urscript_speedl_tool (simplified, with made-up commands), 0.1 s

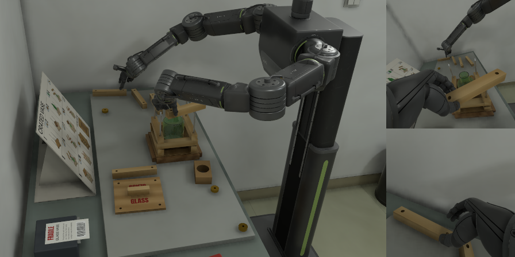R -281 876 1756, -36 93 9, -9 -13 99, 36, tips 13 15 105, 19 63 106, 6 64 106, -8 34 55, -18 33 50. L -32 701 1229, 32 92 23, 57 1 -82, 17, tips 13 -24 104, 20 -53 105, 5 -53 105, -8 -35 47, -18 -35 43. Base. Camera 1788, 3 53 85, 100 -5 0

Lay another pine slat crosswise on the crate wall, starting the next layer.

right: speedl(in_tool([0.000, 0.000, 0.000, 0.00, 0.00, 0.00]), a=5)
right: rq_move(141)
right: set_thumb([0.000, 0.000, 0.000])
right: set_index([0.000, 0.000, 0.000])
right: set_middle([0.000, 0.000, 0.000])
right: set_ring([0.000, 0.000, 0.000])
right: set_little([0.000, 0.000, 0.000])
left: speedl(in_tool([-0.013, -0.109, -0.028, -0.15, -0.03, 0.61]), a=5)
left: rq_move(247)
left: set_thumb([0.000, 0.000, 0.000])
left: set_index([0.000, 0.000, 0.000])
left: set_middle([0.000, 0.000, 0.000])
left: set_ring([0.000, 0.000, 0.000])
left: set_little([0.000, 0.000, 0.000])
set_base([0.000, 0.000, 0.00])
